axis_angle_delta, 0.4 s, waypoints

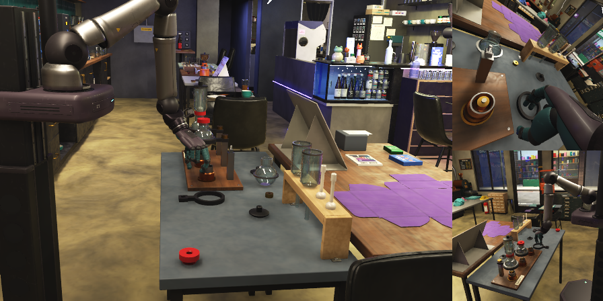R 404 224 91, 1 0 -100, 89 -46 1, 42, tips 15 18 125, 24 75 126, 7 75 125, -10 40 66, -21 39 60. Base. Camera 597 -1229 544, -6 96 -26, 100 7 3

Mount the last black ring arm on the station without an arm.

position: -1.3 -4.3 -2.1; rotation: 0.00 0.01 -1.00 31.5; gripper: 4.2; thumb: 0.0 0.0 0.0; index: 0.0 0.0 0.0; middle: 0.0 0.0 0.0; ring: 0.0 0.0 0.0; little: 0.0 0.0 0.0
base: 0.0 0.0 0.0
